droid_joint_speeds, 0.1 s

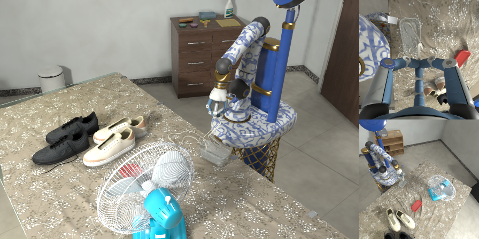R joints 0 -21 17 135 9 52 31, 325 104 245, 21 9 -97, 92 -35 17, 0, tips 0 -8 134, 6 4 134, -7 5 134. Torso joints 467. Camera 1307 1118 1154, -50 -67 -55, -80 60 0

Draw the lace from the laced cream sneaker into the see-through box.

[0.13, 0.15, 0.21, 0.26, 0.03, -0.01, 0.65, 1.00, 0.000, 0.000, 0.000, 0.000, 0.000, 0.000, 0.000, 0.000, 0.000, 0.000]
